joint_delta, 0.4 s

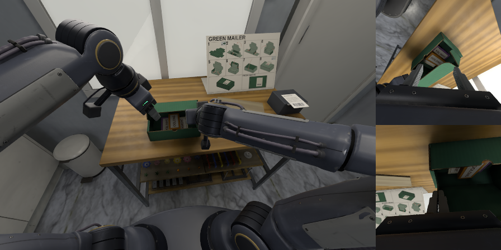R joints -30 0 10 121 -68 46 75, 441 -105 113, 78 -1 -62, 1 100 0, 2. L joints -78 4 -39 89 -19 77 -13, 387 67 201, 37 -18 -91, 75 64 18, 70. Torso joints 273. Base. Camera 49 -11 485, 67 -9 -74, -14 -99 0

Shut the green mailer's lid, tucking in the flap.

R503506497492526502478498 L604629501369628589250500
